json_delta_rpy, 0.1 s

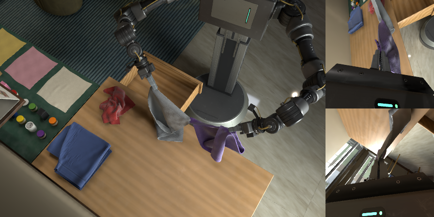R 598 -206 1158, 32 64 -69, -76 -26 -59, 3. L 651 217 1159, 15 -70 -70, -68 45 -59, 4. Base. Camera 1282 213 2482, -40 -22 -89, -44 90 -3

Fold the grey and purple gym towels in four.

{"right": {"grip": 0.00}, "left": {"grip": 0.00}}
